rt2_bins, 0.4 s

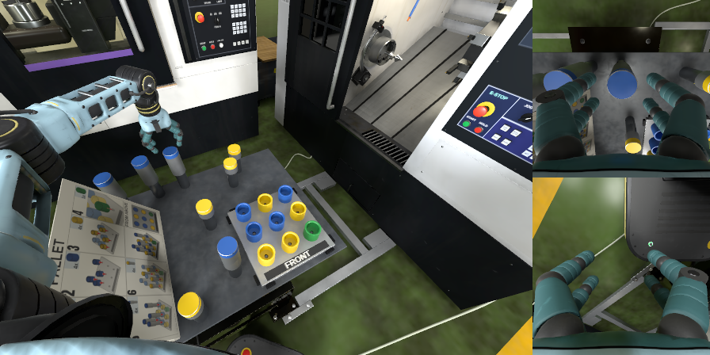R 87 -234 509, 0 0 -100, 0 100 0, 63, tips 19 -40 131, 19 40 131, -19 40 131, -19 -40 131. L 565 513 1043, 11 10 -99, 70 -71 0, 60, tips 19 38 131, 19 -38 131, -19 -38 131, -19 38 131. Base. Head 17 49. Camera 127 25 1509, 63 19 -75, 30 -96 0

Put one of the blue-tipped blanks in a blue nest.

0 128 128 128 128 128 128 111 128 128 128 128 128 128 128 128 128 128 128 128 128 127 118 128 128 129 117 128 128 128 128 128 128 128 128 128 128 128 128 128 128 128 128 128
